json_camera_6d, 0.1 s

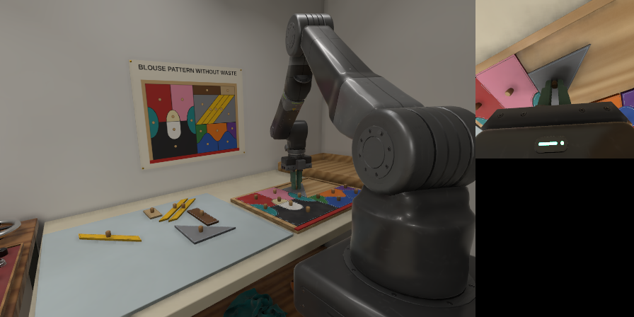R 234 110 980, 4 98 18, 96 -9 26, 12. Base. Camera 1128, -4 -98 -18
{"arm": {"position": [0.234, 0.110, 0.980], "rotation": [-0.269, -0.167, 0.949, 0.962, -0.087, 0.258], "gripper": 0.012}, "base": [0.000, 0.000, 0.000]}

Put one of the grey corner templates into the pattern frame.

{"arm": {"position": [0.234, 0.110, 0.981], "rotation": [-0.261, -0.166, 0.951, 0.965, -0.085, 0.249], "gripper": 0.028}, "base": [0.000, 0.000, 0.000]}
